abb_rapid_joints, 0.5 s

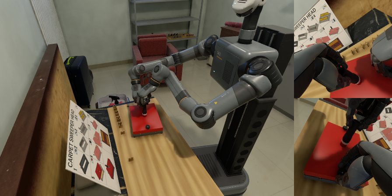R joints 38 47 -36 89 92 -76 -43, 558 -164 77, -20 4 -98, 22 97 0, 17, tips 17 27 123, 25 60 124, 6 61 124, -14 43 56. L joints 53 17 -62 99 18 -105 93, 554 -54 155, 0 0 -100, -94 -35 0, 19, tips 17 -29 123, 25 -64 125, 6 -65 125, -13 -40 66. Torso joints 631. Base. Camera 633 766 748, -10 -82 -56, -99 13 -3
T_ROB_R: MoveAbsJ [37.5,47.0,-35.8,88.6,92.5,-75.6,-42.7], vmax, fine, tool0;
T_ROB_R: g_MoveTo 16.7;
T_ROB_R: Set_thumb [16.7,27.4,123.3];
T_ROB_R: Set_index [24.7,60.3,124.3];
T_ROB_R: Set_middle [5.6,61.0,123.5];
T_ROB_R: Set_ring [-13.6,43.1,55.9];
T_ROB_L: MoveAbsJ [53.1,17.0,-62.3,98.6,18.1,-104.9,92.9], vmax, fine, tool0;
T_ROB_L: g_MoveTo 19.5;
T_ROB_L: Set_thumb [16.8,-28.5,123.3];
T_ROB_L: Set_index [25.1,-64.4,124.7];
T_ROB_L: Set_middle [5.6,-64.5,125.2];
T_ROB_L: Set_ring [-13.1,-40.2,66.4];
Set_torso [631.2];
Set_base [0.0,0.0,0.0];

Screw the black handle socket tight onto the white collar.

T_ROB_R: MoveAbsJ [37.6,46.9,-36.0,88.3,92.4,-75.5,-42.8], vmax, fine, tool0;
T_ROB_R: g_MoveTo 2.1;
T_ROB_R: Set_thumb [17.7,37.1,121.2];
T_ROB_R: Set_index [24.8,56.8,123.3];
T_ROB_R: Set_middle [5.6,54.7,121.1];
T_ROB_R: Set_ring [-13.4,42.7,56.3];
T_ROB_L: MoveAbsJ [52.8,23.5,-63.4,103.7,21.3,-94.4,81.5], vmax, fine, tool0;
T_ROB_L: g_MoveTo 2.4;
T_ROB_L: Set_thumb [17.9,-37.3,120.8];
T_ROB_L: Set_index [24.6,-59.8,122.6];
T_ROB_L: Set_middle [5.6,-59.3,123.0];
T_ROB_L: Set_ring [-13.1,-40.3,62.0];
Set_torso [632.2];
